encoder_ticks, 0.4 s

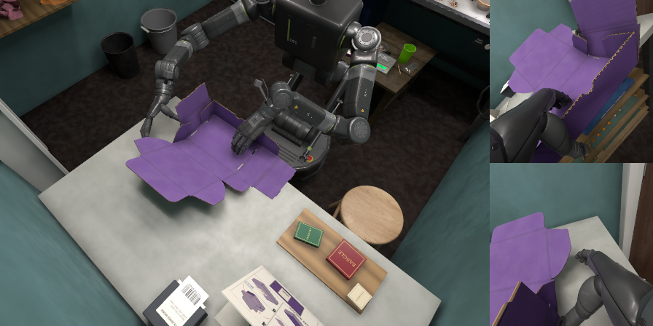R joints 70 34 -47 75 60 -48 67, 724 -160 904, 25 76 -61, 94 -35 -5, 96, tips 15 -33 110, 21 120 115, 3 120 117, -13 121 113, -28 115 94. L joints 70 26 -51 106 41 -88 38, 557 67 874, 5 -1 -100, -94 34 -6, 90, tips 17 4 124, 21 -101 125, 4 -101 125, -13 -102 122, -28 -101 104. Torso joints 187. Base. Camera 1083 430 1804, -41 -29 -86, -61 80 2
2849,2439,1518,2904,2728,1499,2815,96,15,-33,110,21,120,115,3,120,117,-13,121,113,-28,115,94,2839,2349,1469,3255,2519,1042,2479,90,17,4,124,21,-101,125,4,-101,125,-13,-102,122,-28,-101,104,187,0,0,2048

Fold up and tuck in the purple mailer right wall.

2867,2402,1541,2798,2906,1499,2589,96,15,-28,113,21,116,118,4,117,119,-13,117,115,-28,114,96,2834,2346,1463,3236,2538,1035,2470,75,16,4,124,21,-102,126,4,-88,127,-13,-102,122,-28,-101,104,187,0,0,2048
